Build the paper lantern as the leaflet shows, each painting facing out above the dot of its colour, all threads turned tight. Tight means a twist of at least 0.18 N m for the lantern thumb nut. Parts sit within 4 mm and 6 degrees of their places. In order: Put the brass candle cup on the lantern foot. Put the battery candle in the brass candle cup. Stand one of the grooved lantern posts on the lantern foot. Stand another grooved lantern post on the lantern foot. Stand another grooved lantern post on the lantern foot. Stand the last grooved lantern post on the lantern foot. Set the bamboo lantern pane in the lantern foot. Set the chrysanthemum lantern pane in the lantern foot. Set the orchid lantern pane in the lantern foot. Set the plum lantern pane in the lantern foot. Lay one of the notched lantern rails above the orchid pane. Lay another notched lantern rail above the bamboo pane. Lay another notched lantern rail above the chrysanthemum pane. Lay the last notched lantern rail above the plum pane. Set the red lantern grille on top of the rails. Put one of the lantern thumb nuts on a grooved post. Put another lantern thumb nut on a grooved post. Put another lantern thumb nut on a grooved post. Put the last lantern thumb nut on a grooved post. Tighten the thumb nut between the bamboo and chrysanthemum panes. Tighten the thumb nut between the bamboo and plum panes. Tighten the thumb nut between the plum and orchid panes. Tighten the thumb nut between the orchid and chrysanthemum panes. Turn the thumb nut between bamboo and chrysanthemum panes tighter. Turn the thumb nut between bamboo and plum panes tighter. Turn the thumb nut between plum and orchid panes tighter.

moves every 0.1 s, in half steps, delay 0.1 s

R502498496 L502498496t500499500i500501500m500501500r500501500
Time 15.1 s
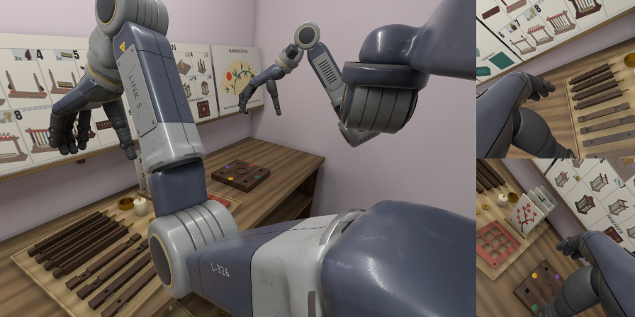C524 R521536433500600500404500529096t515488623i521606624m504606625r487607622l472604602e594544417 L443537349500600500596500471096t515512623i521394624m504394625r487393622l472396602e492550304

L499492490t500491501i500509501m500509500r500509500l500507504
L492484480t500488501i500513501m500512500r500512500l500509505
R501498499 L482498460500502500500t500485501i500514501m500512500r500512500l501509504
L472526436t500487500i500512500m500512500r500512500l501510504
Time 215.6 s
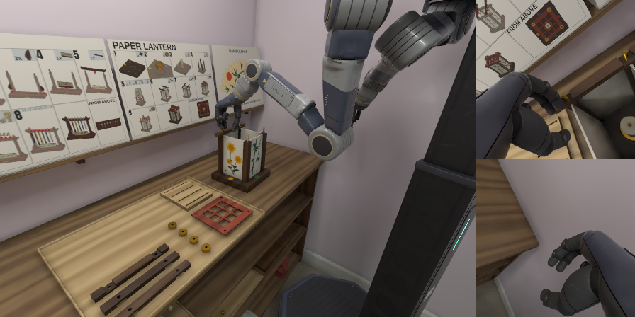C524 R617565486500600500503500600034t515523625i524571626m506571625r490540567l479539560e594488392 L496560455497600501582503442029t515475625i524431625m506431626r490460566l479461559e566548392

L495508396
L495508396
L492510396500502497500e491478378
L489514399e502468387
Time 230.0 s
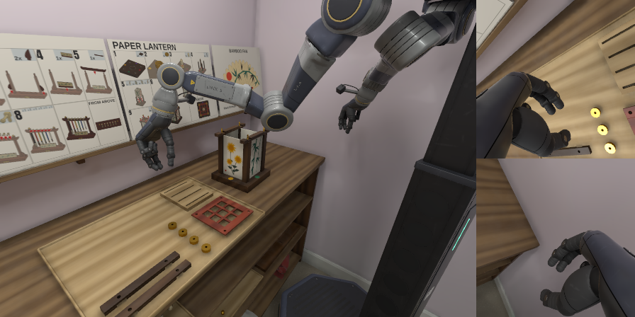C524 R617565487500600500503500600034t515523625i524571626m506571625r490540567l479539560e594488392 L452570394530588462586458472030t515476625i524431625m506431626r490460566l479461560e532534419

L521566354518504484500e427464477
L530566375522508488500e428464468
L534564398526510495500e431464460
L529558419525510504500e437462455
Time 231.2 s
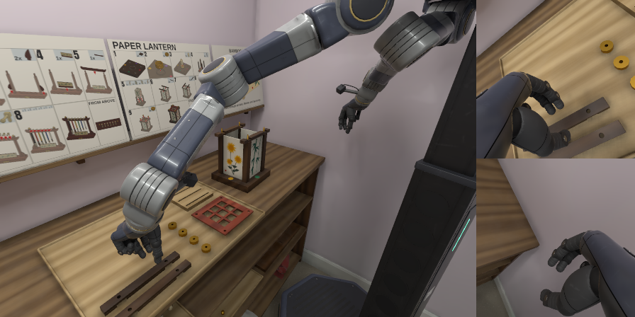C524 R617565487500600500503500600034t515523625i524571626m506571625r490540567l479539560e594488392 L456601348513599498580489441030t515476625i524431625m506431626r490460566l479461560e496511391

L485498487502502517500e490484468
L489496488502502514500e494488476
L493496493e498496483
L499498499500500503500e499498493
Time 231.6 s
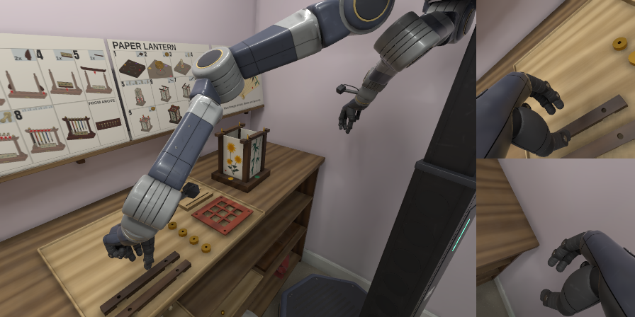C524 R617565487500600500503500600034t515523625i524571626m506571625r490540567l479539560e594488392 L452601345501600500579499439030t515476625i524431625m506431626r490460566l479461560e494507384

hold
hold
L504516499t500499500
L504530499501500501500
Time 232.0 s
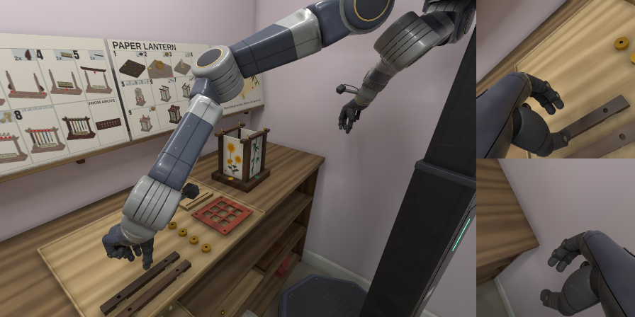C524 R617565487500600500503500600034t515523625i524571626m506571625r490540567l479539560e594488392 L452601345500600500579500439030t515476625i524431625m506431626r490460566l479461560e493507384

L504524499
hold
hold
hold
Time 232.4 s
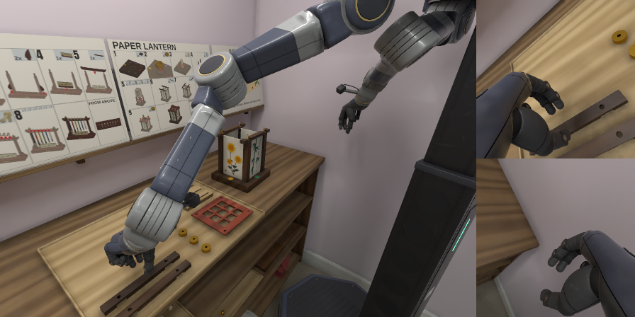C524 R617565486500600500503500600034t515523625i524571626m506571625r490540567l479539560e594488392 L452606345500600500579500439029t515475625i524431625m506431626r490460566l479461560e495510381

hold
hold
L500510500
L500524500
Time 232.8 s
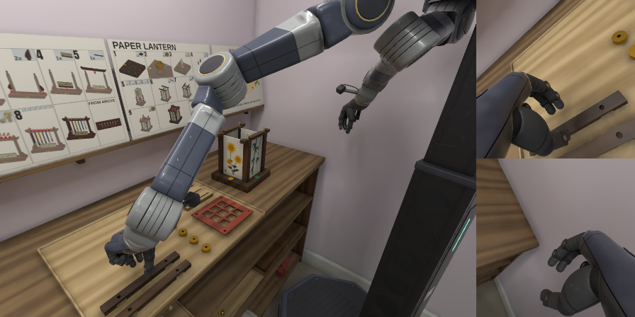C524 R617565487500600500503500600034t515523625i524571626m506571625r490540567l479539560e594488392 L452606345500600500579500439029t515475625i524431625m506431626r490460566l479461560e495510381

L503530500
L503528500
L503522500
L503516500
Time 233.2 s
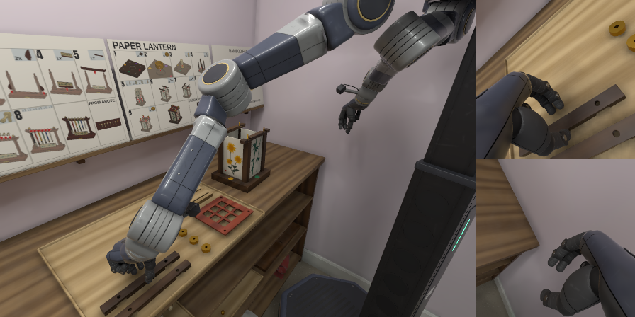C524 R617565487500600500503500600034t515523625i524571626m506571625r490540567l479539560e594488392 L452612345500600500579500439029t515475625i524431625m506431626r490460566l479461560e497513378

L503508500
hold
hold
Lt500495500i500504500m500505500
Li500505500m500506500
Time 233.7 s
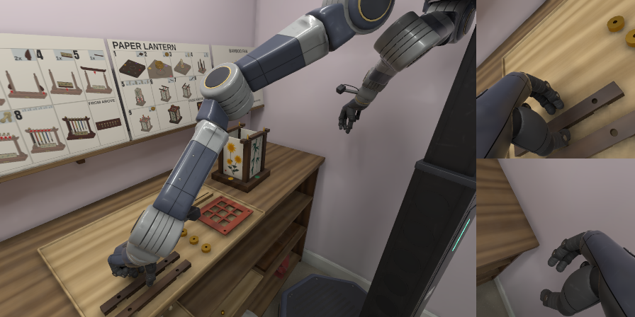C524 R617565487500600500503500600034t515523625i524571626m506571625r490540567l479539560e594488392 L452614345500600500579500439029t515475625i524431625m506431626r490460566l479461560e499515377

Lt500494500i500505500m500506500
Lt500495500i500505500m500506500
Lt500495500i500505500m500506500
Lt500500499i500505500m500501499
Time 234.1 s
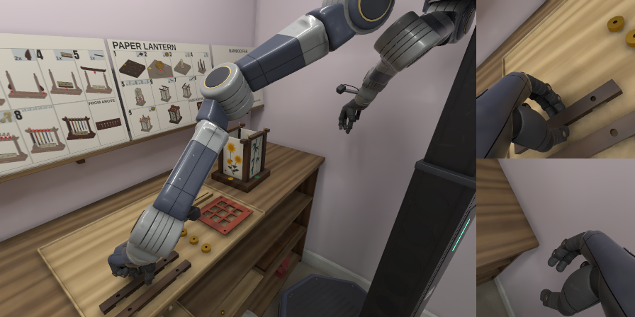C524 R617565487500600500503500600034t515523625i524571626m506571625r490540567l479539560e594488392 L452614345500600500579500439018t515470625i524437626m506438626r490460566l479461560e499515377

Lt500495498i499501499m500503498
Lt500489497i499502499m500504498r500500498l500499498
L503494500t501487497i499502499m500505498r500500497l501500497
L503472500i500504499l501500497e487482512
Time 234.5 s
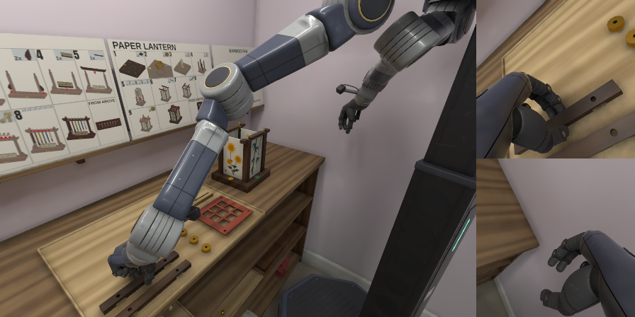C524 R617565487500600500503500600034t515523625i524571626m506571625r490540567l479539560e594488392 L452614345500600500579500439016t515469624i524438625m507438626r490460565l479461558e499515377

L504446504500502500500r500500497l501499497e476466530
L512428527500510500500t500490497r500500497l501500497e474462554
L522422551500520500500r500500497l500500498e480462573
L532432571500526500500r500500497l500500498e489468580
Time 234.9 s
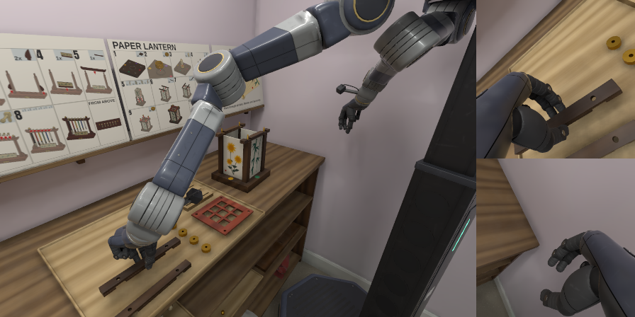C524 R617565486500600500503500600034t515523625i524571626m506571625r490540567l479539560e594488392 L453602349499600500576500435016t515469624i524438626m507438626r490460561l480461555e494509384

L537444582500530497500e498474581
L539450587500534497500m499506498r500499497l500499498e506480581
L537452588501534499500e512480581
L539454587501534499500e518480579
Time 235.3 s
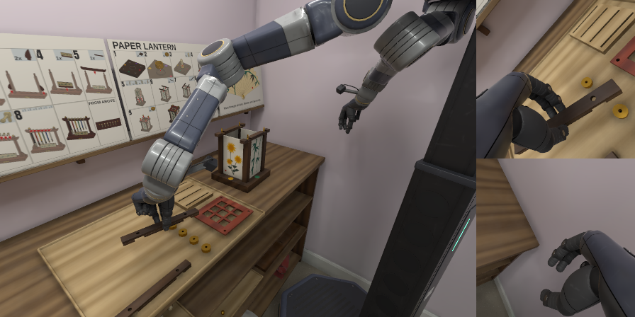C524 R617565487500600500503500600034t515523625i524571626m506571625r490540567l479539560e594488392 L461590367500600499559500420016t515469624i524438626m506438626r491459558l479460552e494503403

L540452588501534499500t501490497i499505498r499499499l500499499e523478579
L540452588501534499500e529478576
L539452589501534499500e535476577
L539454587500534500500i499504499r500498499e541474574
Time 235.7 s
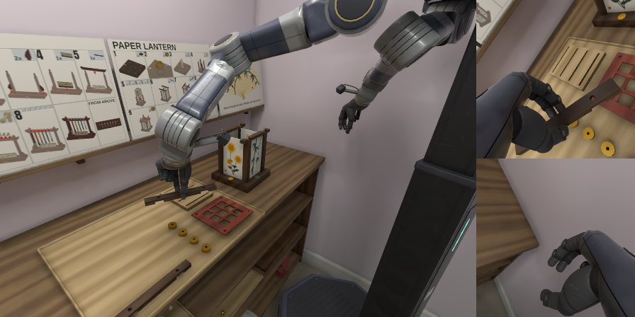C524 R617565487500600500503500600034t515523625i524571626m506571625r490540567l479539560e594488392 L469580386500600500537500407016t515469624i524438625m506438626r490458556l478459551e499498421

L539456587500534500500e546474571
L539458589501534499500e551474567
L540460591501534499500e557476565
L540464591501534499500e561476561
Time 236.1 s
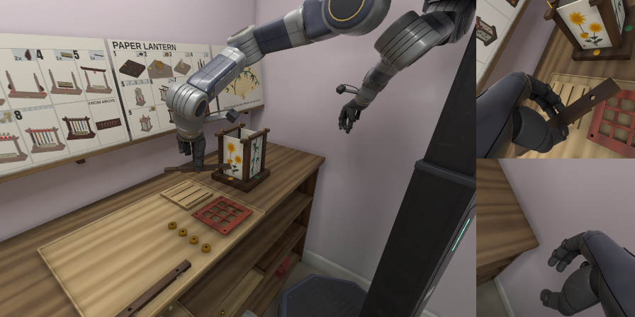C524 R617565487500600500503500600034t515523625i524571626m506571625r490540567l479539560e594488392 L477570406500600500512500401016t515469624i524438625m506438626r490457556l478459551e509492437

L541468592501534499500e565474557
L541468592500534500500e569472551
L541468592500534500500e572474546
L541468592501534499500e570476539
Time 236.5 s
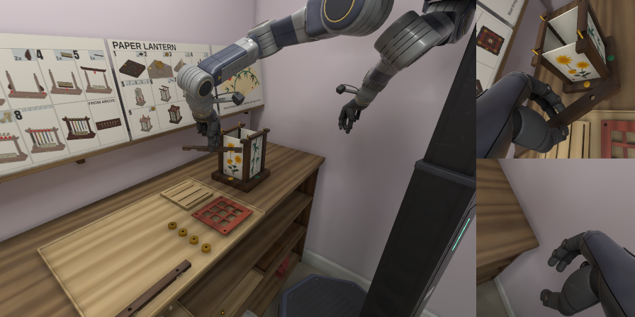C524 R617565487500600500503500600034t515523625i524571626m506571625r490540567l479539560e594488392 L487563429500600500483500401016t515469624i524438625m506438626r490457556l478459551e528485452

L541470592501536499500e567476531
L541470592500536500500e567478526
L541470592500534500500e566478521
L540476591500534500500e557482515
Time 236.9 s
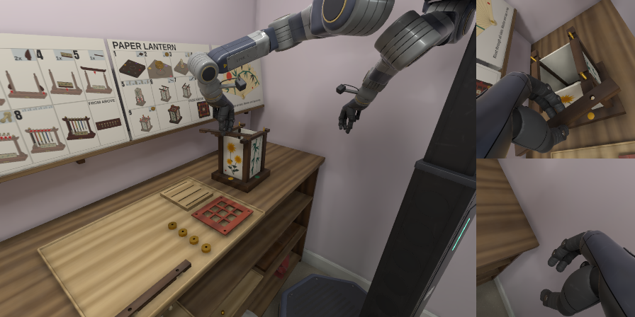C524 R617565487500600500503500600034t515523625i524571626m506571625r490540567l479539560e594488392 L494557447500600499460500408016t515469624i524438625m506438626r490457556l478459551e540481457

L536486581500530500500e548486511
L525506553501520499500
L513524523501510499500
L504522504
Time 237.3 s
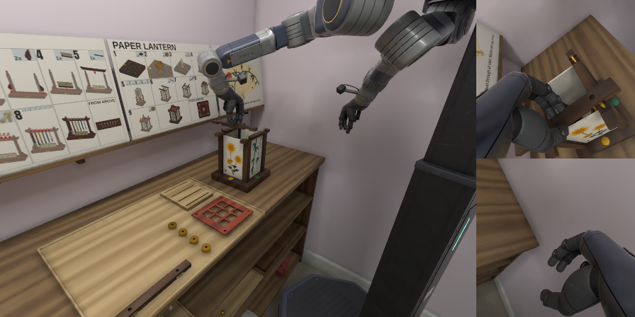C524 R617565487500600500503500600034t515523625i524571626m506571625r490540567l479539560e594488392 L501556462500600499443500418016t515469624i524438625m506438626r490457556l478459551e550478459

hold
hold
Lt500491498l500499500
L504500499501500501500
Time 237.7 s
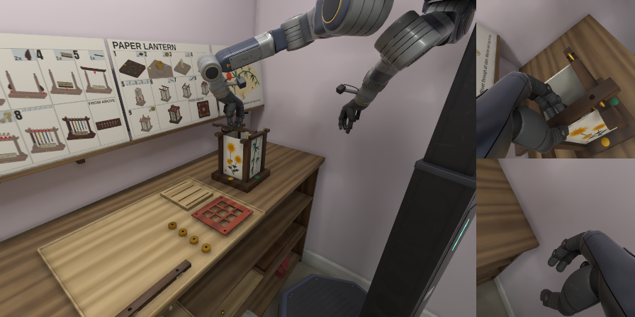C524 R617565487500600500503500600034t515523625i524571626m506571625r490540567l479539560e594488392 L501558462500600500443500418016t515469624i524438625m506438626r490457556l478458551e550480459

L506504497506504500500
L506510495508508500500
L503510494
L501508499
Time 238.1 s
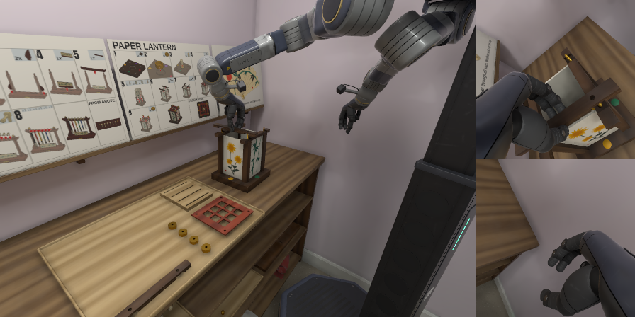C524 R617565487500600500503500600034t515523625i524571626m506571625r490540567l479539560e594488392 L502560461500600504440503420016t515469625i524438625m506439626r490457556l478458551e549481459

L503508500
L501510499
L501512499
L501512499
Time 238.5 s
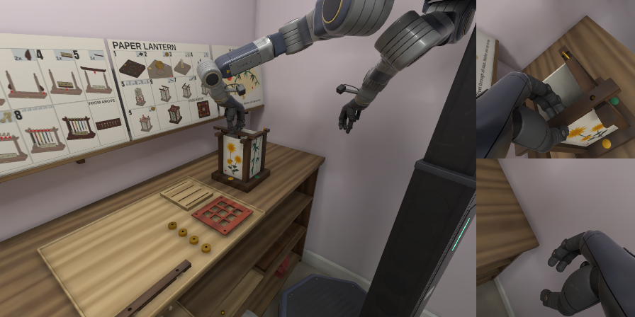C524 R617565487500600500503500600034t515523625i524571626m506571625r490540567l479539560e594488392 L501562462500600504440503420016t515469625i524438625m506439626r490457556l478458551e549483459

L503508500
hold
hold
hold
L504496499499500501500
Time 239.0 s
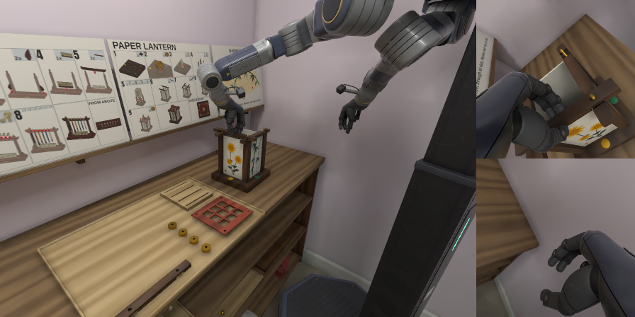C524 R617565487500600500503500600034t515523625i524571626m506571625r490540567l479539560e594488392 L501564462500600504440503420016t515469625i524438625m506439626r490457556l478458551e549484458

hold
L501502499497500500500
L501508499
L501510499e497498500
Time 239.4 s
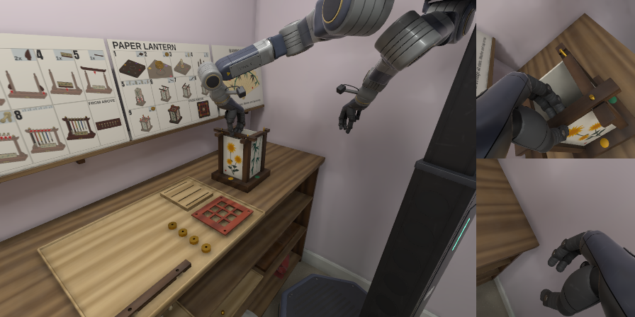C524 R617565487500600500503500600034t515523625i524571626m506571625r490540567l479539560e594488392 L502565462500600502440502420016t515469625i524438625m506439626r490457556l478458551e549485458

L503510497
hold
hold
L503500500
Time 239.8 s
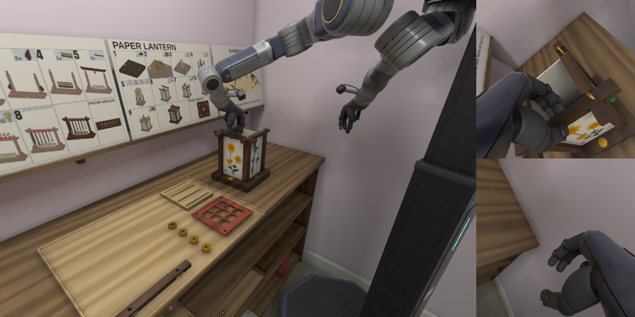C524 R617565487500600500503500600034t515523625i524571626m506571625r490540567l479539560e594488392 L502566461500600502440502420016t515469625i524438625m506439626r490457556l478458551e548485458

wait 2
Lt500493498i500503499m500504498
Lt500497500i500501500m500501500
L501498499t500501500i500499500m500499500
Lt500502500i500498500m500498500
Lt500503500i500496500m500496500
Lt500504500i500495500m500496500
Lt500504500i500495500m500494500r500502504l501502503
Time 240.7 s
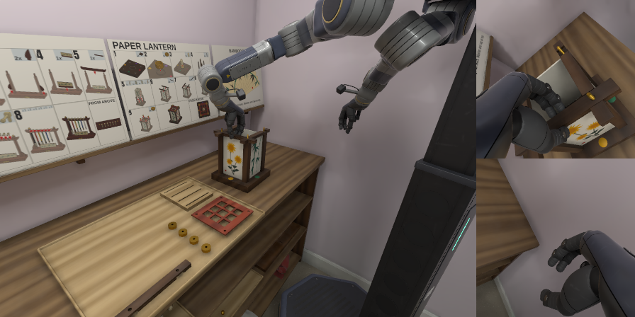C524 R617565487500600500503500600034t515523625i524571626m506571625r490540567l479539560e594488392 L502566462500600502440502420021t515472625i524436625m506436626r490457556l478458551e548485458

Lr500501503l500501503
Lr500502507l500501504
Lr500501504l500501502
Lr500500504l501502504
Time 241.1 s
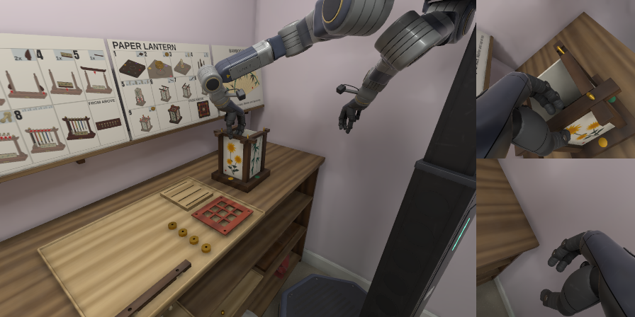C524 R617565487500600500503500600034t515523625i524571626m506571625r490540567l479539560e594488392 L502566462500600502440502420030t515476625i524431625m506431626r490458560l478459554e548485458

Lr500500502
L501494499r500500502l501501503
L500474494501498501500r500500502
L498456483501494501500r500500502
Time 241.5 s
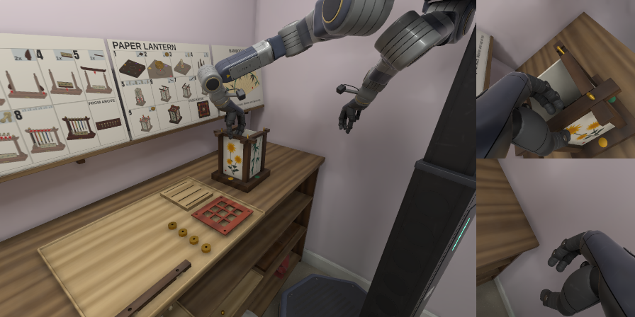C524 R617565487500600500503500600034t515523625i524571626m506571625r490540567l479539560e594488392 L501566462500600502440502420030t515476625i524431625m506430626r490459564l479461558e548484458

L488468451500484500500r500501501
L477492418499472499500e461500493
L470510402499466499500e444508486
L469518401500464500500e439518480
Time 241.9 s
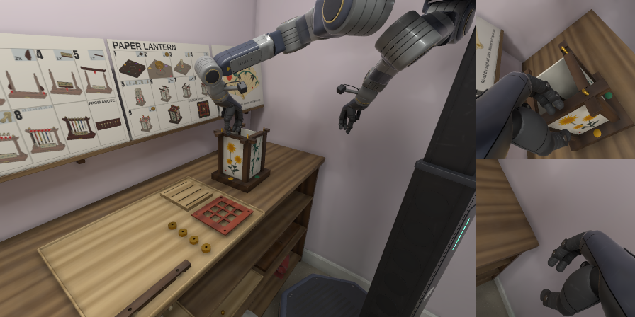C524 R618565487500600500503500600034t515523625i524571626m506571625r490540567l479539560e594488392 L498560452499600502450501413030t515476625i524431625m506430626r490460566l479461559e545482458

L469520401500464500500e433522474
L472520401499464499500e431522469
L473520403499466499500e431524463
L472520404500466500500e430526456
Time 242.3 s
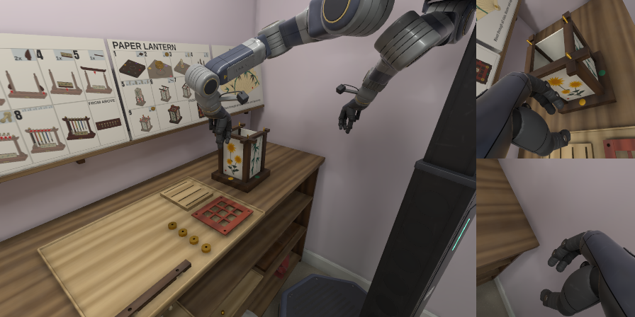C524 R617565487500600500503500600034t515523625i524571626m506571625r490540567l479539560e594488392 L490565427500600502479502402030t515476625i524431625m506430626r490460566l479461559e526488450

L470520402499466501500e430524450
L472522401499466501500e433524445
L472524404499466501500e438522441
L473528405499466499500e441522435
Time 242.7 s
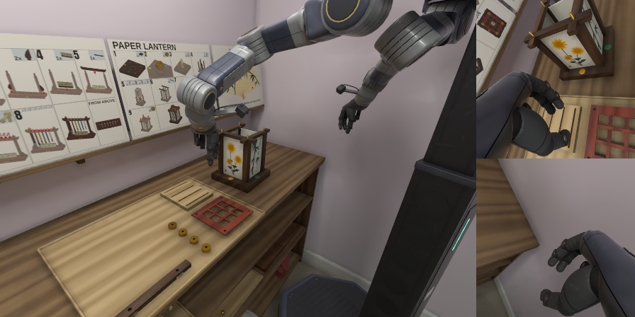C524 R617565487500600500503500600034t515523625i524571626m506571625r490540567l479539560e594488392 L484570409499600502502502400030t515476625i524431625m506430626r490460566l479461559e515492441

L473530408500466500500e446524430
L474534407499466501500e452524427
L473536408499466501500e458522425
L473536408500466500500e464522422
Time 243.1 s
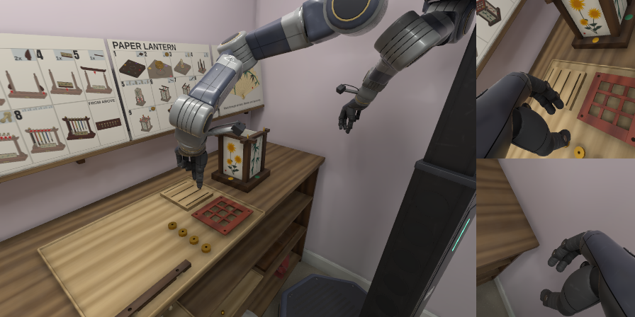C524 R617565487500600500503500600034t515523625i524571626m506571625r490540567l479539560e594488392 L477577388500600501528501404030t515476625i524431625m506430626r490460566l479461559e502497426

L473536408499466501500e470522419
L473538408497468500500e475518422
L473538408497468500500e480516418
L473536408499466501500e485514419
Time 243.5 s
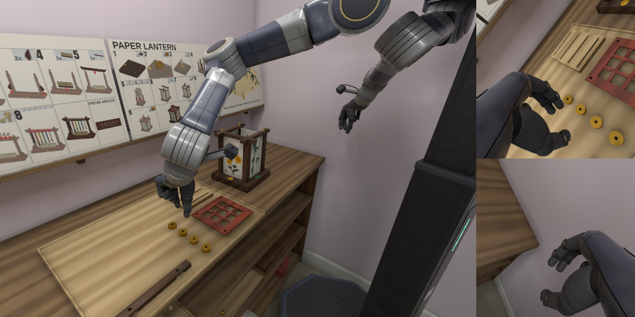C524 R617565487500600500503500600034t515523625i524571626m506571625r490540567l479539560e594488392 L471585368500600501551501414030t515476625i524431625m506430626r490460566l479461559e495502408

L474536410499466501500e491514419
L474538410499468501500
L475544417499470501500
L479548430499474501500
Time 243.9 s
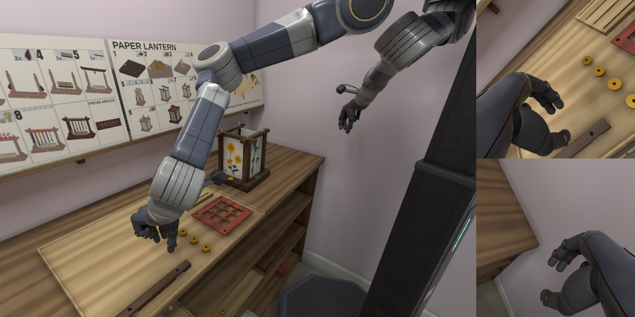C524 R617565487500600500503500600034t515523625i524571626m506571625r490540567l479539560e594488392 L464594348500600501571500430030t515476625i524431625m506430626r490460566l479461559e493505389

L489546458499484501500
L498542486
L501524499
L501506501
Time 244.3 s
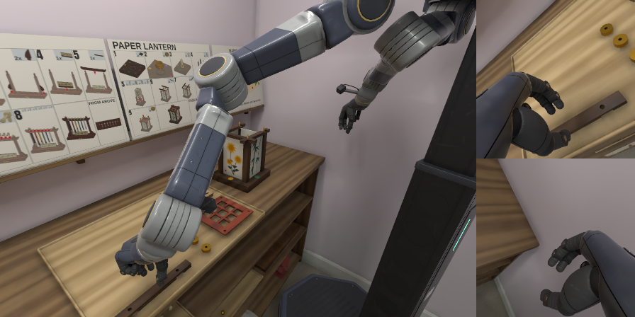C524 R617565486500600500503500600034t515523625i524571626m506571625r490540567l479539560e594488392 L461605338501600501579500439030t515476625i524431625m506430626r490460566l479461559e496511378

hold
hold
L504510499m500501499e501502486
L504524499
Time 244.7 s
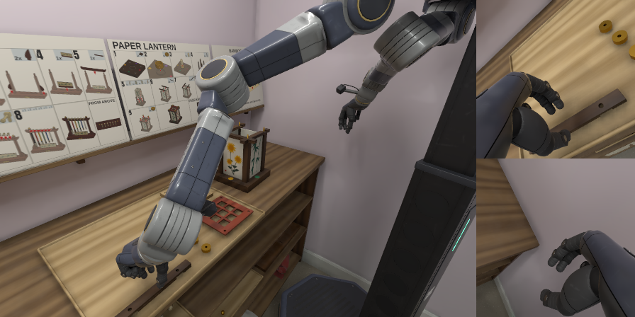C524 R617565487500600500503500600034t515523625i524571626m506571625r490540567l479539560e594488392 L461606338500600500579500439030t515476625i524431625m506430626r490460566l479461559e496512378

L501528499
L503528500
L503522500
L503516500
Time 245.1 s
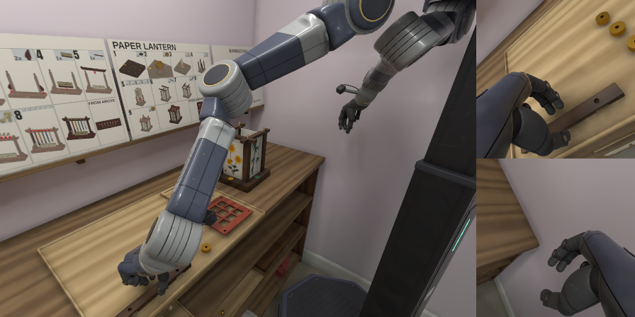C524 R617565487500600500503500600034t515523625i524571626m506571625r490540567l479539560e594488392 L461612338500600500579500439030t515476625i524431625m506431625r490460566l479461559e498514375

L501508499
hold
hold
Lt500494499i500504500m500503500
Lm500504500
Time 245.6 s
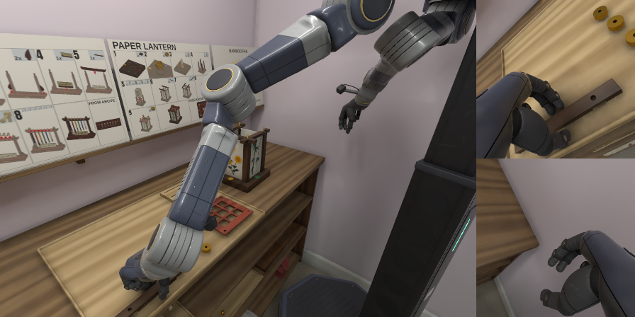C524 R617565487500600500503500600034t515523625i524571626m506571625r490540567l479539560e594488392 L461614338500600500579500439029t515476625i524431625m506432625r490460566l479461559e500516373

Li500505500m500504500
Lt500496500i500505500m500504500
Li500505500m500504500
L503498500t500500501i500505500m500504500
